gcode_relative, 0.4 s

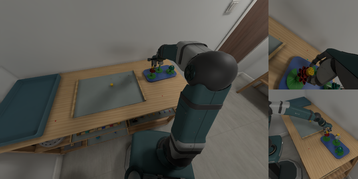R 640 81 124, 0 0 -100, 99 11 0, 13, tips 9 27 125, 21 67 125, 7 44 71. Camera 14 181 615, 60 6 -80, 10 -99 0

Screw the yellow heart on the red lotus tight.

G91 G1 X0.0 Y-0.1 Z0.0 A0.0 B0.0 C0.0 S0.0
M100 (thumb) 4.7 14.0 -1.3
M100 (index) -1.4 -14.8 -2.9
